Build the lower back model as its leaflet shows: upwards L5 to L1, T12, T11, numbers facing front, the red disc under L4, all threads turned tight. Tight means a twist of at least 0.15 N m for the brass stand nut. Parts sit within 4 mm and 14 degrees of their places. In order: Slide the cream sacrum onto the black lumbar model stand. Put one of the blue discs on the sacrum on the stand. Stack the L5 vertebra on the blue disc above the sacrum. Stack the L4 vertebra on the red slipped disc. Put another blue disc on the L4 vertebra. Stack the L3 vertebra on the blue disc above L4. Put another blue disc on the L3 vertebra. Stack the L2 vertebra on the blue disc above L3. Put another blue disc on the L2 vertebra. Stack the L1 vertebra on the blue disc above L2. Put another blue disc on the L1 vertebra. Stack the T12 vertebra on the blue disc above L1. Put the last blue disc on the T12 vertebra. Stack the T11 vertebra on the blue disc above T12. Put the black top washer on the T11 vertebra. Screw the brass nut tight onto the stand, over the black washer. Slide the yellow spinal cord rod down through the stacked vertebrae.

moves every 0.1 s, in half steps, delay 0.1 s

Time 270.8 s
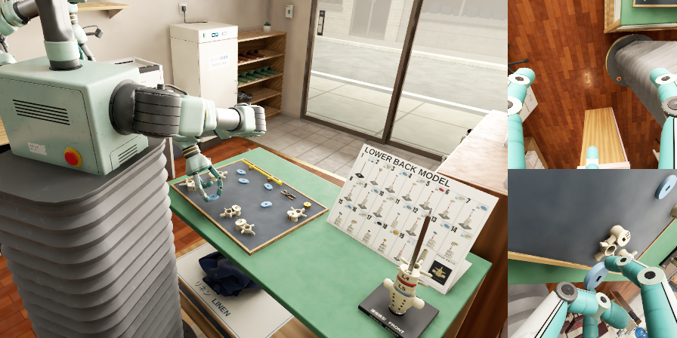C529 R469673511540580455554439442041t500528602i526511649m473511649e503600506 L356579552500600500594500466142t500582647i571459647m429459647e293549543

R499450445493610500500
R502450447492610502500
R507448462492610502500
R511446483492610502500
R516444508493610500500
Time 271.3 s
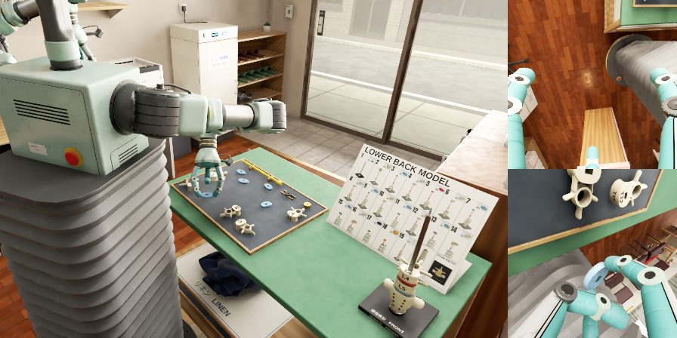C529 R468663501499577436503436423041t500528602i526511649m473511649e518593495 L356579552500600500594500466142t500582647i571459647m429459647e293549543

R519444526491610499500
R522444537490608501500
R522444540490608501500
R527442540491608504500
R536440537492610505500
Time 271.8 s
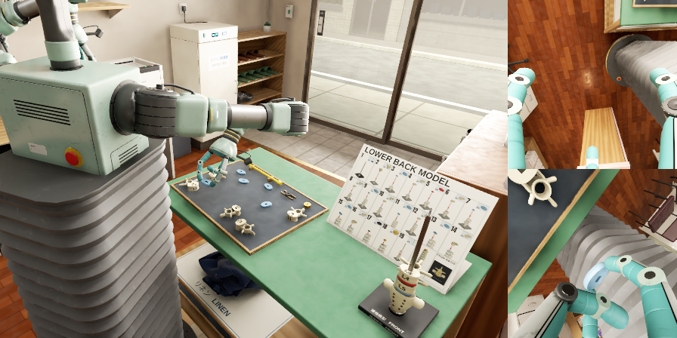C529 R469653505455574449453432444041t500528602i526511649m473511649e531587478 L356579552500600500594500466142t500582647i571459647m429459647e293549543

R561438535493610503500
R588436533493610500500
R615432534493610500500
R633432533493608500500
R641430531493608500500
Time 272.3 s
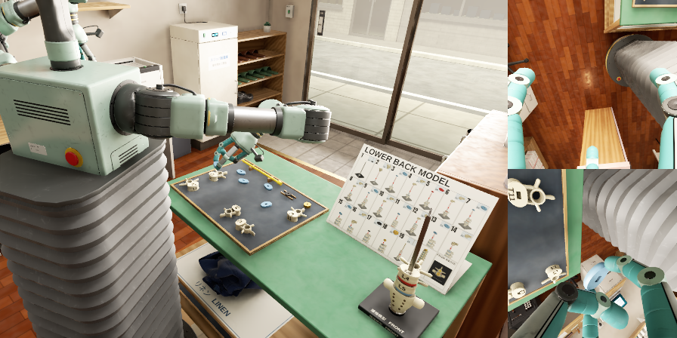C529 R481642514431572489429430492041t500528602i526511649m473511649e540581455 L356579552500600500594500466142t500582647i571459647m429459647e293549543

R645430524493606500500
R647432506494600501500
R652436484494592501500
R654438461496586500500
R656440446494580499500
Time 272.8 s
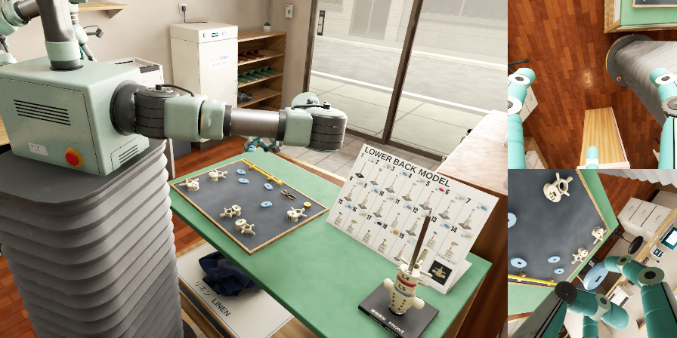C529 R509629519438572532441431542041t500528602i526511649m473511649e542574431 L356579552500600500594500466142t500582647i571459647m429459647e293549543

R657442437495578497500
R656442435494576499500
R651444427494574499500
R647446419494572499500e474492418
R634450402495568497500e468498414 Le503500502
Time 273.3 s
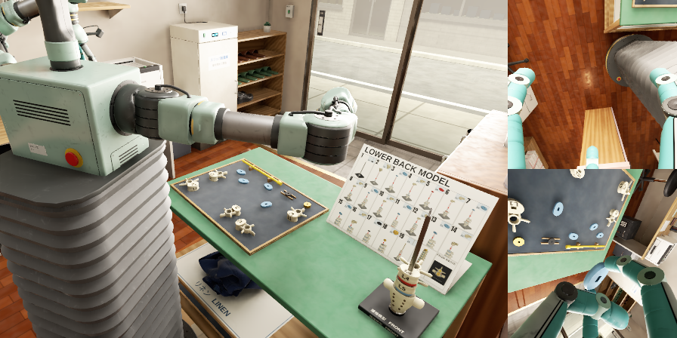C529 R540619509462574556470434569041t500528602i526511649m473511649e538570410 L356579551500600500594500466142t500582647i571459647m429459647e293549543

R623452386496564495500
R614454370498560496500
R606454363497558498500
R604456360495556497500
R604456360495556497500
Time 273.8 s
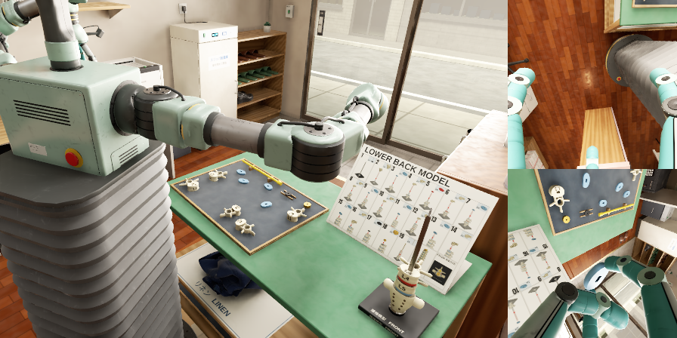C529 R565610488489576564501436577041t500528602i526511649m473511649e531569392 L357579551500600500594500466142t500582647i571459647m429459647e293549543

R598458358495556497500e460492440
R591458354495554497500e459494444
R574460346496552495500
R557464336496550495500
R544468327496548495500
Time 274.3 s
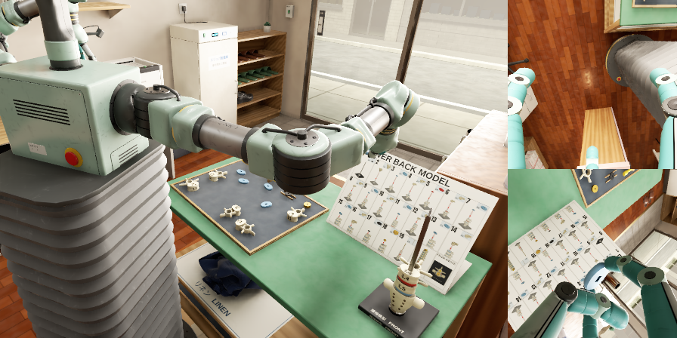C529 R585602461514578561527438573041t500528602i526511649m473511649e523568380 L357579552500600500594500466142t500582647i571459647m429459647e293548543

R536470325496546495500
R534470324495546497500e439486443
R532472327495546497500e445486452
R531476333495544497500e450486459
R528480345495542497500e459490467
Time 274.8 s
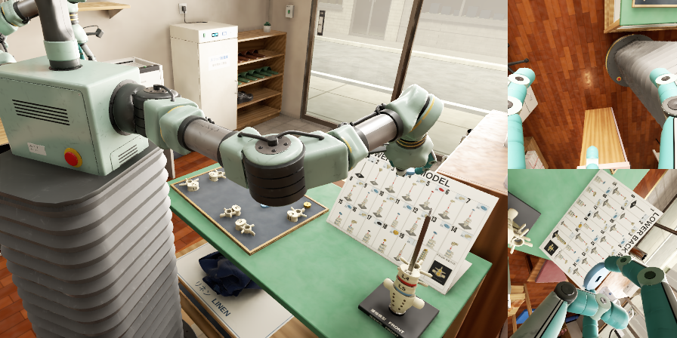C529 R593597428533579552547439563041t500528602i526511649m473511649e511565368 L356579551500600500594500466142t500582647i571459647m429459647e293549543

R522498377495532497500
R513514414497522498500
R506526452
R502528478498506499500
R499520490
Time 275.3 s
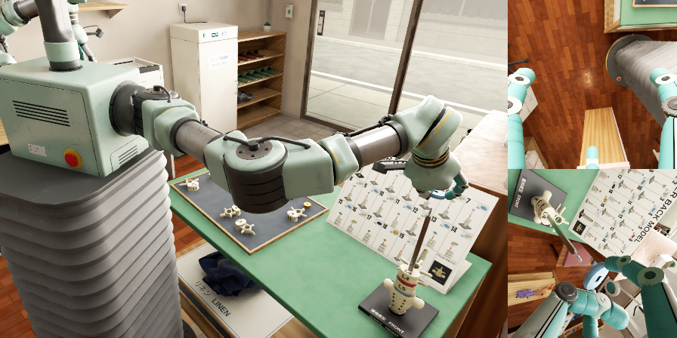C529 R598598405544580542558439554041t500528602i526511649m473511649e505565364 L357579551500600500594500466142t500582647i571459647m429459647e293549543

R498510496
hold
hold
hold
hold
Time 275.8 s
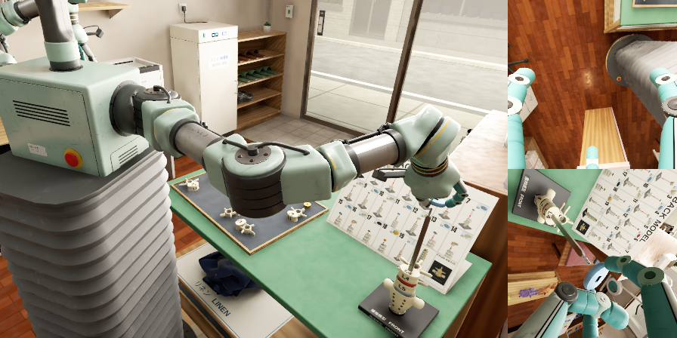C529 R598600404545580541559440554041t500528602i526511649m473511649e505566363 L357579551500600500594500466142t500582647i571459647m429459647e293549543

hold
R496496500
hold
R493496500
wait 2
R497496498
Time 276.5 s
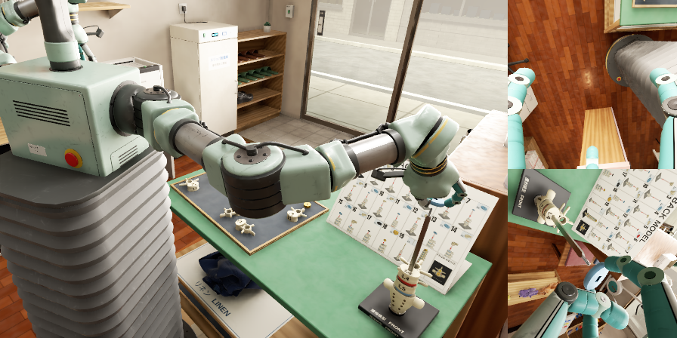C529 R598600404545580541559440554041t500528602i526511649m473511649e505566363 L357579551500600500594500466142t500582647i571459647m429459647e293549543

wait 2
R498500499
R498504499
R499508502503500499500
R499510502
R499512502
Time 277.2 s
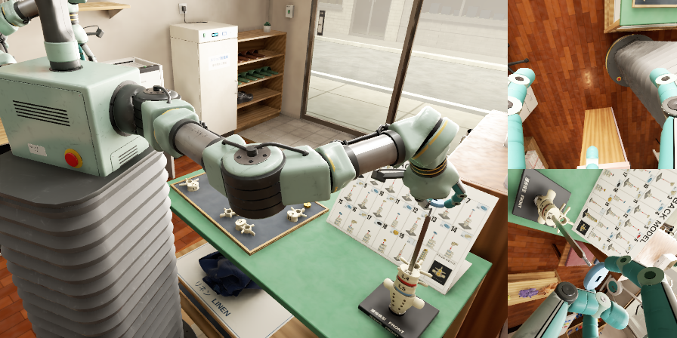C529 R598601404545580541559440554041t500528602i526511649m473511649e505566363 L357579551500600500594500466142t500582647i571459647m429459647e293549543

R500512500503500499500
R500512500
R498512499
R498512499
R497510498
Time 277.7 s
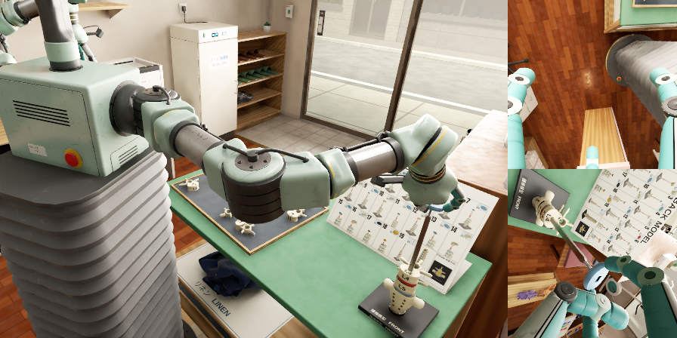C529 R598604405545579542559439553041t500528602i526511649m473511649e505569363 L357579551500600500594500466142t500582647i571459647m429459647e293549543

R497506498
R497504498
hold
hold
hold
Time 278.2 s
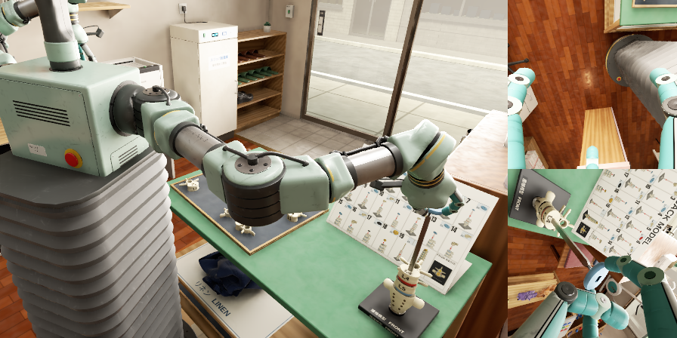C529 R598606405545579542559438553041t500528602i526511649m473511649e505570363 L357579551500600500594500466142t500582647i571459647m429459647e293549543

R496502500501498498500
R496510500
R497524498
R498538499501500498500
R498552499
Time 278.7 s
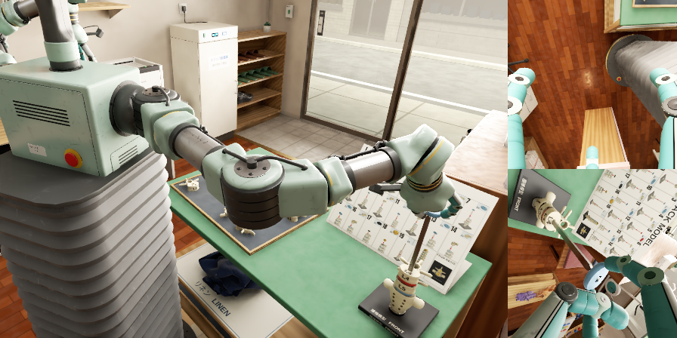C529 R598608405545578543558438553041t500528602i526511649m473511649e504571362 L357579551500600500594500466142t500582647i571459647m429459647e293549543

R498566499
R498576499501500498500
R497586498e496554502
R498590496e497558505
R499594494m506497498
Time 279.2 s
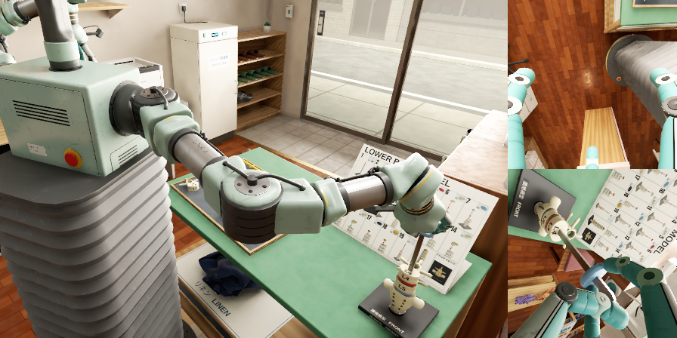C529 R598622405546578544557437553035t500528602i523511648m480511647e504578362 L356579552500600500594500466142t500582647i571459647m429459647e293549543

R499596494m507495498
R499596494m508494498
R499594494
R497588493m508495497
R497576493
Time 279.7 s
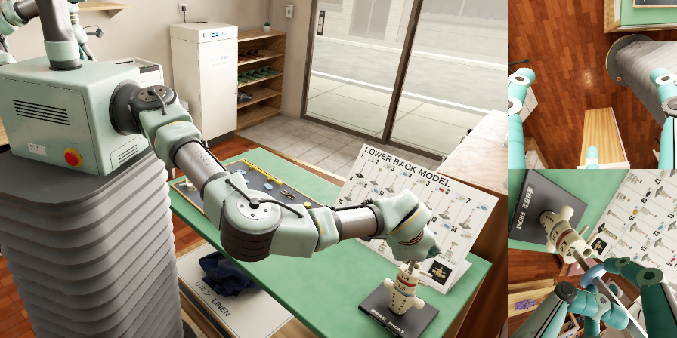C529 R598640405546577544557437552034t500528602i523511648m481510648e503589364 L356579552500600500594500466142t500582647i571459647m429459647e293549543

R497562493
R497546493
R497530493
R497518493
hold
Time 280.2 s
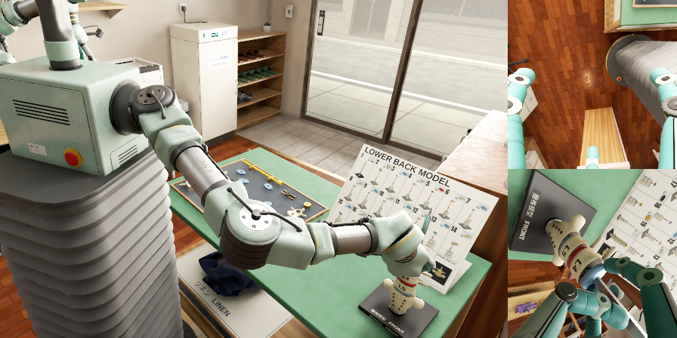C529 R598650405546577544557436552034t500528602i523511648m482512648e503595366 L356579552500600500594500466142t500582647i571459647m429459647e293549543

Rm506493497
Rm506492497
hold
hold
Ri510506500m491506500
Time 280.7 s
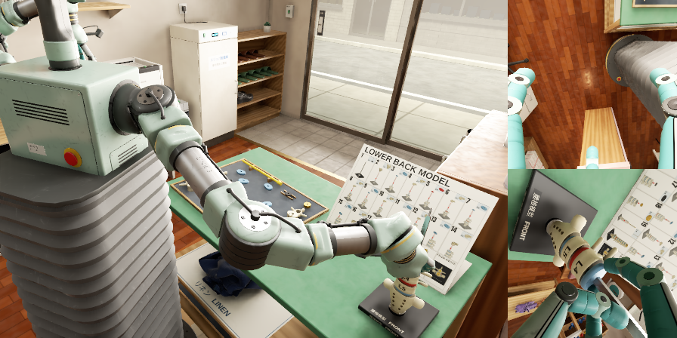C529 R598650405546577544557436552035t500528602i523511648m482513648e503595366 L356579552500600500594500466142t500582647i571459647m429459647e293549543

Ri509505500m492505500
Ri509505499m492504499
Ri511506500m488502500
Rm486502500
Ri505503500m486505501
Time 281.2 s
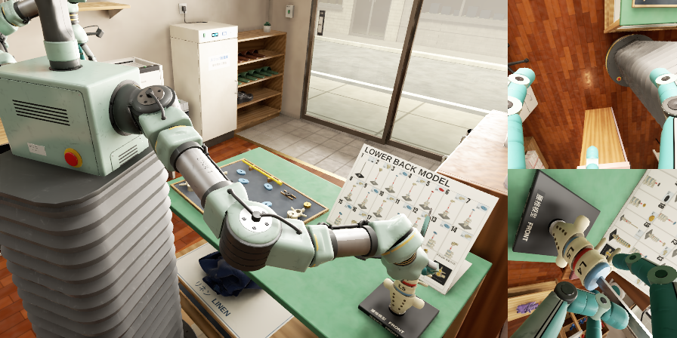C529 R598651405546578543557437552052t500528602i535518648m472518647e503595366 L357579551500600500594500466142t500582647i571459647m429459647e293549543

Ri501502499m493504500
Rm498502499
hold
Ri500501499
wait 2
R491490492
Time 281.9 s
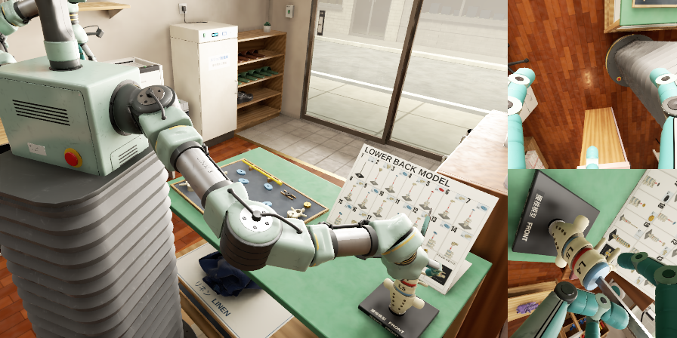C529 R598651405546578543557437552060t500528602i538521646m463522647e503595366 L357579551500600500594500466142t500582647i571459647m429459647e293549543

R480484483
R462472467e461494471
R447462453
R432450443
R424442448500498500500
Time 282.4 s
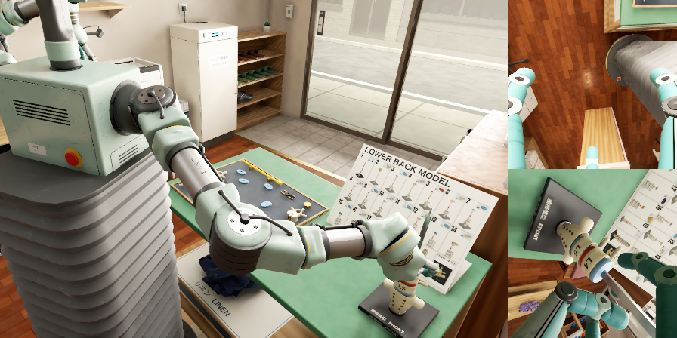C529 R593648400546578543557437552060t500528602i538521646m463522647e499594363 L357579552500600500594500466142t500582647i571459647m429459647e293549543

R429442489498492503500
R442448540497486505500
R461456601493480507500
R475464642493476507500e550452517
R484468666490474508500e572456533
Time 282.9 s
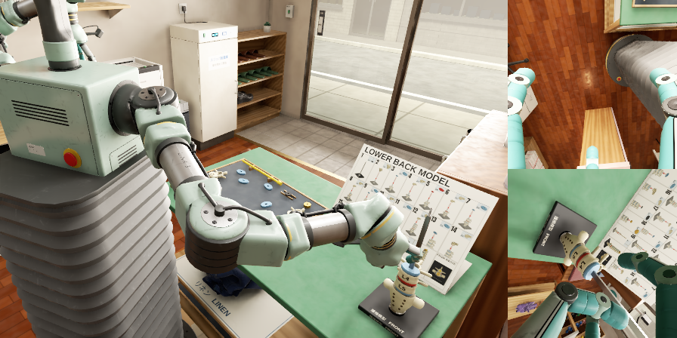C529 R582638404541580544555440558060t500528602i538521646m463522647e491587356 L356579551500600500594500466142t500582647i571459647m429459647e293549543

R484470674490472508500
R476472676490472508500
R465474674490470508500
R450478671489470507500e586458566
R439480670489470507500e587466575
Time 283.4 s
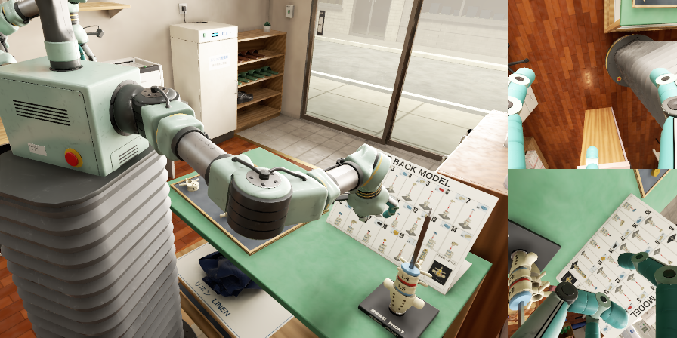C529 R578633437528585545546447571060t500528602i538521646m463522647e506577364 L357579552500600500594500466142t500582647i571459647m429459647e293549543

R430484669489468507500e584474581
R424486667487468506500e587478594
R417488663487468506500e584482599
R409494658485468505500e582486610
R399498651485466505500e577492619
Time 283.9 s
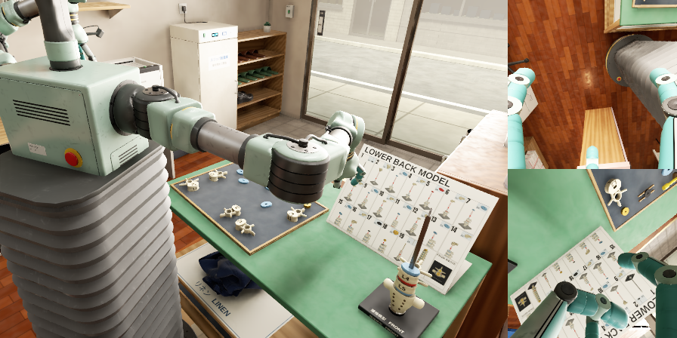C529 R565631469516589542532455583060t500528602i538521646m463522647e522572380 L357579552500600500594500466142t500582647i571459647m429459647e293549543

R390504646485466505500
R385508643486464503500
R381512638485464502500
R374518631485464502500
R369526623483464501500
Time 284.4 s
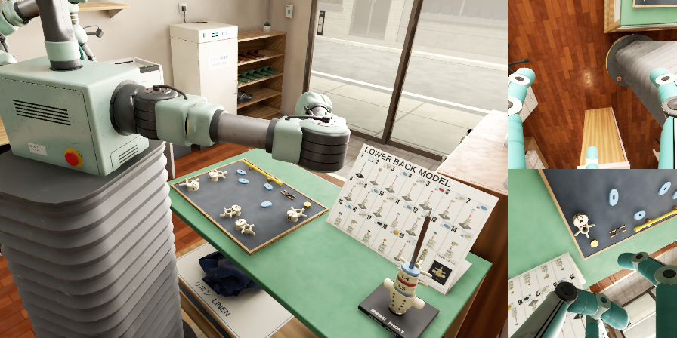C529 R544633497504594535513465593060t500528602i538521646m463522647e536570403 L357579552500600500594500466142t500582647i571459647m429459647e293549543

R363532615484464499500
R359538610484464499500e521512675
R356542603484464499500
R353546597484464499500
R351552589485462498500
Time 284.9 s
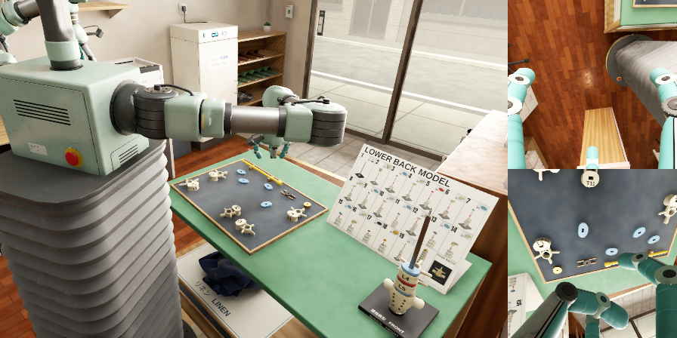C529 R518640519497597524491476597060t500528602i538521646m463522647e542572435 L356579552500600500594500466142t500582647i571459647m429459647e293549543

R347558579483462497500
R344562573484464495500
R341564566484464495500
R338568557485464493500
R337568547487464494500
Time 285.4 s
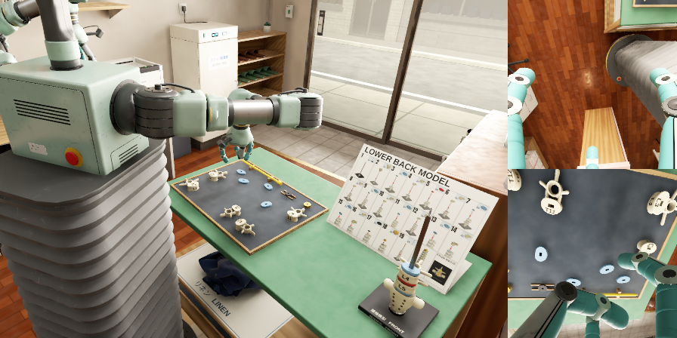C529 R489652534495599512467487593060t500528602i538521646m463522647e536578470 L356579552500600500594500466142t500582647i571459647m429459647e293549543

R336572537488464493500
R338572529488466493500
R351574523488470493500
R372574520490474494500
R410564512493482496500
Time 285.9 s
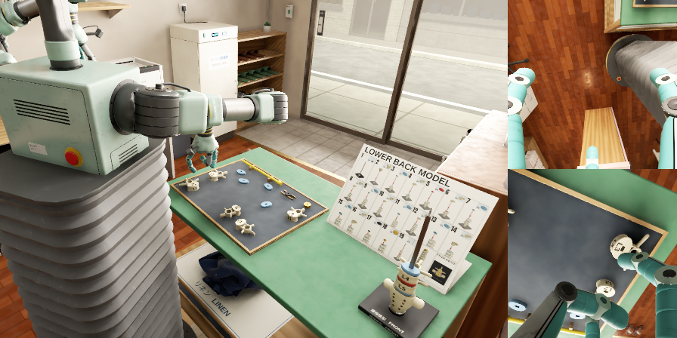C529 R459666541499600502446497584060t500528602i538521646m463522647e517587498 L356579552500600500594500466142t500582647i571459647m429459647e293549543

R446552507
R477532500500494500500
hold
hold
hold
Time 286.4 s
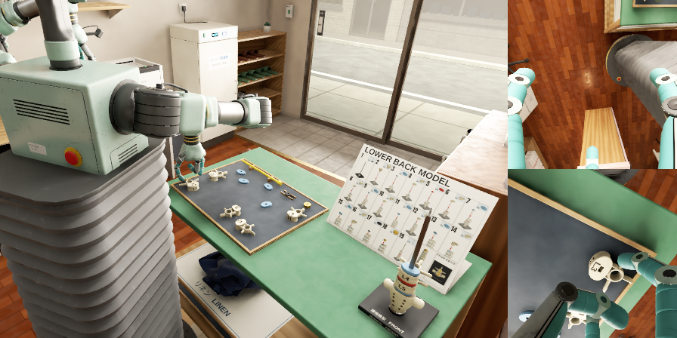C529 R450675542500600500441500581060t500528602i538521646m463522647e506594506 L356579552500600500594500466142t500582647i571459647m429459647e293549543

hold
hold
hold
hold
R504498498
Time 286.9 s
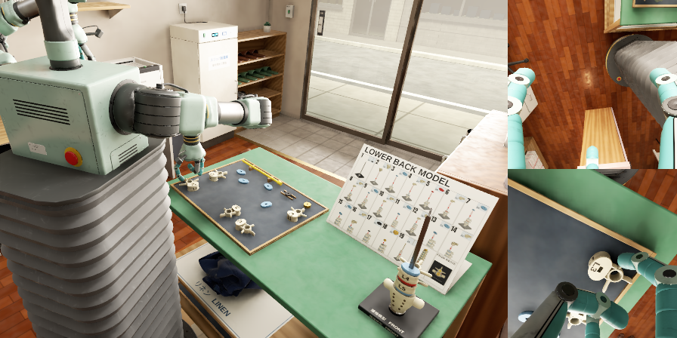C529 R449675543500600500441500580060t500528602i538521646m463522647e506594506 L356579552500600500594500466142t500582647i571459647m429459647e293549543

R505498496
hold
hold
hold
R501498498
hold
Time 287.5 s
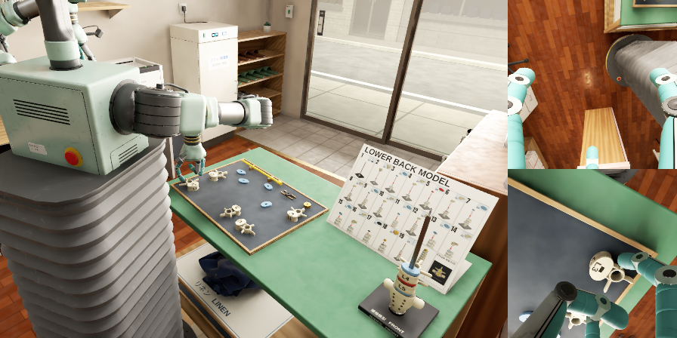C529 R450675542500600500441500581060t500528602i538521646m463522647e506594506 L356579552500600500594500466142t500582647i571459647m429459647e293549543

R501500498
R501508498
R500518496
R500536496
R500548496
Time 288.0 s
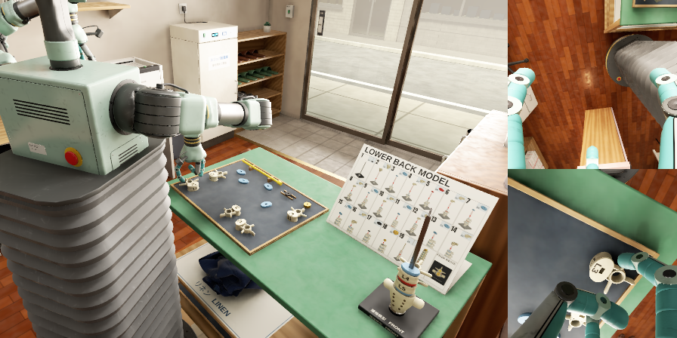C529 R450677542500600500441500581060t500528602i538521646m463522647e506595506 L356579552500600500594500466142t500582647i571459647m429459647e293549543

R502548497
R502538497
R502524497
hold
hold
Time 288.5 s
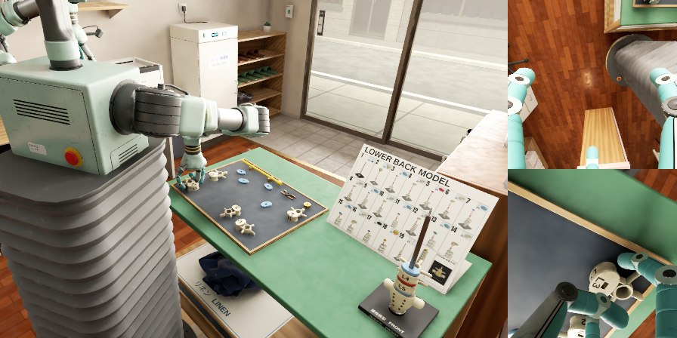C529 R450684542500600500441500581060t500528602i538521646m463522647e504600504 L356579552500600500594500466142t500582647i571459647m429459647e293549543

hold
hold
Ri492496500m508495500
Ri491495501m510494501
Ri491495501m510494500
Ri490495500m510494500
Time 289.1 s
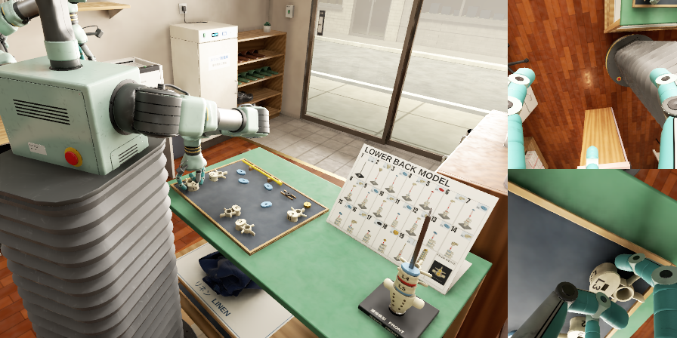C529 R450685542500600500441500580052t500528602i533518647m468519647e504601504 L356579552500600500594500466142t500582647i571459647m429459647e293549543

Ri489494499m510494499
Ri488495498m511494498
Rm512496497
Ri489498498
Rm512499498
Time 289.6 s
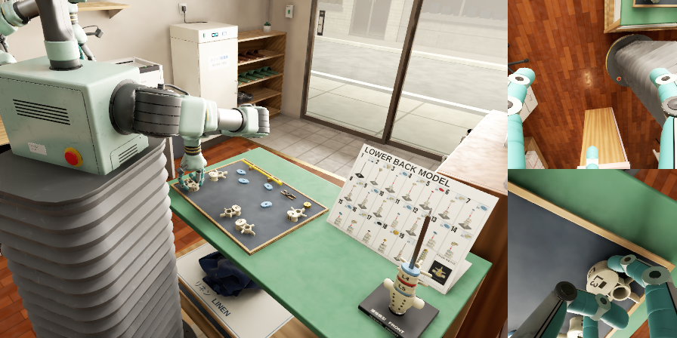C529 R450685542500600500441500580044t500528602i528514648m472512648e504601504 L356579552500600500594500466142t500582647i571459647m429459647e293549543

hold
hold
R501484498
R502470497
R509444494
R521422485502502501500
